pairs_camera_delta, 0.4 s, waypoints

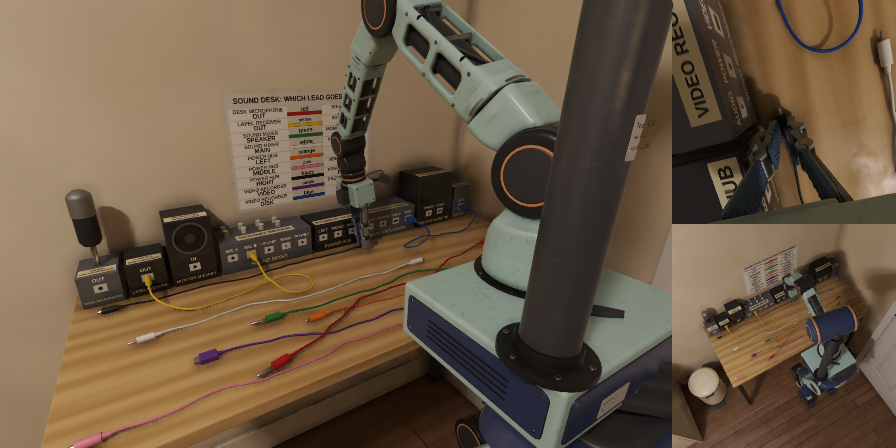R 77 46 1021, 17 89 43, 47 31 -82, 12. Base. Camera 437, -2 -93 -36

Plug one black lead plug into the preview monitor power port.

position x=+49 y=-52 z=-11 rotation rx=-0.5 ry=-13.9 rz=-5.5 grip=-12
